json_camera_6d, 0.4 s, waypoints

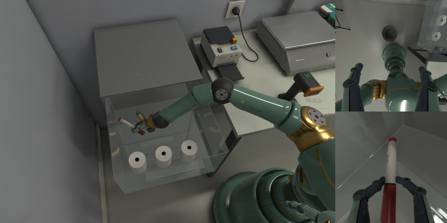R -145 70 912, -70 22 68, 44 -61 66, 11, tips 0 -12 96, 0 10 95. L 219 199 331, -2 54 84, -24 -82 52, 83, tips 0 50 96, 0 -49 97. Camera 819, 2 -54 -84
{"right": {"position": [-0.145, 0.070, 0.912], "rotation": [-0.559, -0.760, -0.331, 0.443, -0.611, 0.656], "gripper": 0.011, "thumb": [0.000, -0.012, 0.096], "index": [0.000, 0.010, 0.095]}, "left": {"position": [0.219, 0.199, 0.331], "rotation": [-0.970, 0.195, -0.144, -0.242, -0.818, 0.522], "gripper": 0.083, "thumb": [0.000, 0.050, 0.096], "index": [0.000, -0.049, 0.097]}}

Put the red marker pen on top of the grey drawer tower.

{"right": {"position": [-0.125, 0.063, 0.892], "rotation": [-0.556, -0.767, -0.320, 0.451, -0.601, 0.660], "gripper": 0.000, "thumb": [0.000, -0.004, 0.093], "index": [0.000, -0.001, 0.091]}, "left": {"position": [0.219, 0.200, 0.331], "rotation": [-0.970, 0.194, -0.145, -0.242, -0.819, 0.521], "gripper": 0.083, "thumb": [0.000, 0.050, 0.096], "index": [0.000, -0.049, 0.097]}}
